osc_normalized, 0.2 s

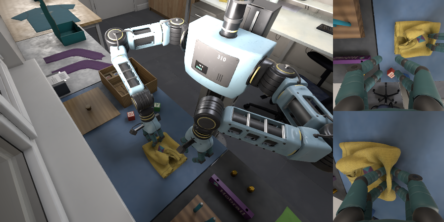R 428 -18 27, 3 35 -94, -10 -93 -35, 2, tips 18 -9 131, 19 9 132, -19 9 132, -19 -9 131. L 411 163 156, 0 0 -100, -15 -99 0, 26, tips 19 21 131, 19 -21 131, -19 -21 131, -19 21 131. Base. Camera 690 259 716, -48 -41 -78, -69 73 4

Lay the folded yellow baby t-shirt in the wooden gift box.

[-0.001, 0.001, 0.051, 0.025, -0.005, 0.000, 1.00, 0.000, 0.000, 0.000, 0.000, 0.000, 0.000, 0.000, 0.000, 0.000, 0.000, 0.000, 0.000, 0.000, 0.000, 0.000, 0.000, 0.000, 0.000, 0.54, 0.000, 0.000, 0.000, 0.000, 0.000, 0.000, 0.000, 0.000, 0.000, 0.000, 0.000, 0.000, 0.000, 0.000, 0.000]
